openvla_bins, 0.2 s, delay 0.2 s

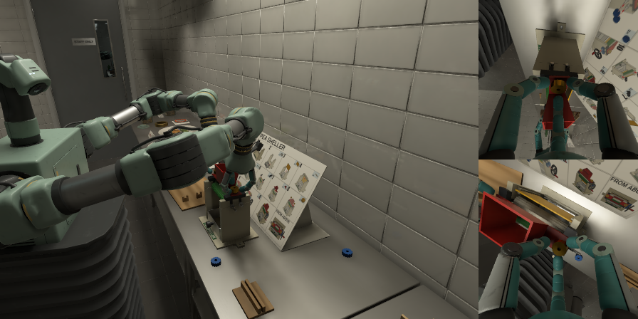R -15 83 932, -13 75 65, 32 65 -69, 31, tips 0 -24 147, 20 12 146, -21 12 146. L -79 32 1066, 17 99 4, 52 -12 84, 32, tips 0 24 147, 21 -12 147, -20 -12 146. Base. Camera 618, -2 -93 -37

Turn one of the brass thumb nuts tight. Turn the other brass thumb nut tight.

128 130 129 135 60 72 56 128 128 128 128 128 128 128 128 128 128 130 128 116 41 124 57 128 128 128 128 128 128 128 128 128 128 128 128
